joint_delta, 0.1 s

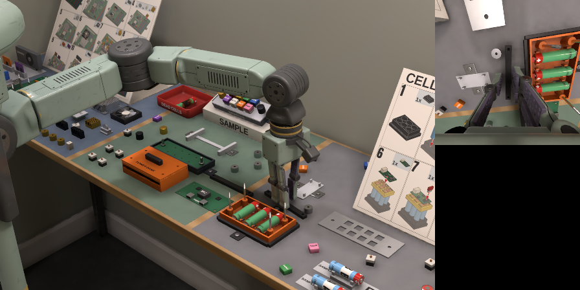R joints 18 95 88 82 85 93 18, 526 -505 30, 0 0 -100, -88 47 0, 20. Torso joints 563. Base. Camera -648 -953 856, 78 40 -49, 43 -90 -5

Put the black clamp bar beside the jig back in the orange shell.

R499494505502505493499500
